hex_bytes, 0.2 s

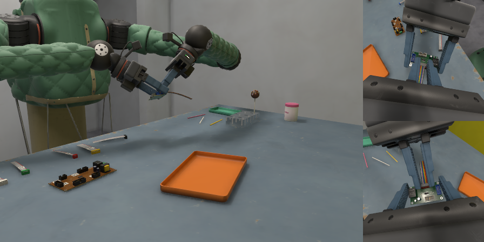R -63 159 999, 84 53 10, 33 -34 -88, 69. L -59 144 1002, -55 69 -47, -32 34 88, 16. Camera 303, 0 24 97, 100 0 0

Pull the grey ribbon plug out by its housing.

8008008008008008007728248027D0800800800FFF
